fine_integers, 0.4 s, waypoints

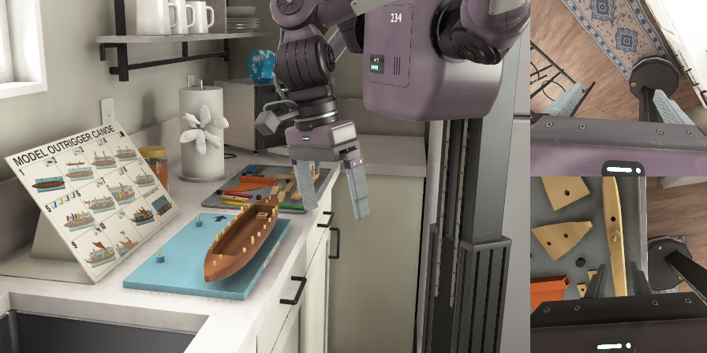R 57 -545 52, 0 0 -100, -80 60 0, 34. L 426 348 233, -18 12 -98, 19 -97 -16, 110. Base. Camera 803 1086 487, -33 -91 -25, -94 34 0
5666,-54538,5243,14055,-28054,-21,3404,42561,34774,23326,-29719,-3128,2561,11000,0,0,0

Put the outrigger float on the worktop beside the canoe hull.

5663,-54630,1858,14166,-28076,-17,3404,42560,34771,23329,-29733,-3128,2561,11000,-15,-4,0
